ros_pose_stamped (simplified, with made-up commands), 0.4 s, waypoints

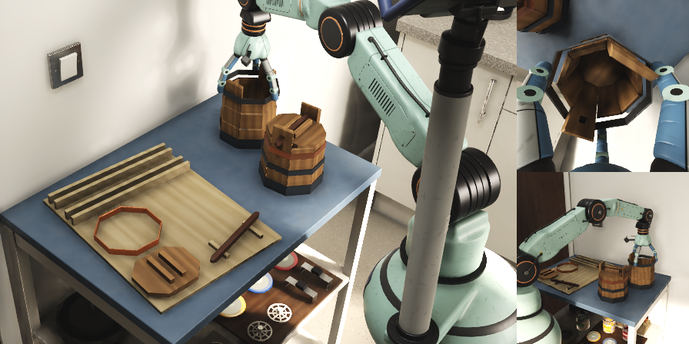R 636 -207 153, 0 -1 -100, 100 -1 0, 142, tips 0 -83 146, 69 37 147, -69 37 147. Base. Camera -325 1044 1079, 47 -64 -61, -77 -63 7
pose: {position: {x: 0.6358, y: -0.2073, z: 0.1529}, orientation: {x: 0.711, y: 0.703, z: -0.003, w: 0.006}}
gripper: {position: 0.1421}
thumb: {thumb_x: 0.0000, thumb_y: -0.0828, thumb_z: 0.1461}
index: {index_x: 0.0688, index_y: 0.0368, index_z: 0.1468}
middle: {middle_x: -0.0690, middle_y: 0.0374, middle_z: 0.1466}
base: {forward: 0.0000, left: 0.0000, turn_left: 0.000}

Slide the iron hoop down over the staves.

pose: {position: {x: 0.6358, y: -0.2075, z: 0.1232}, orientation: {x: 0.712, y: 0.702, z: -0.003, w: 0.005}}
gripper: {position: 0.1283}
thumb: {thumb_x: 0.0000, thumb_y: -0.0674, thumb_z: 0.1507}
index: {index_x: 0.0558, index_y: 0.0248, index_z: 0.1508}
middle: {middle_x: -0.0570, middle_y: 0.0264, middle_z: 0.1506}
base: {forward: -0.0001, left: 0.0002, turn_left: 0.000}
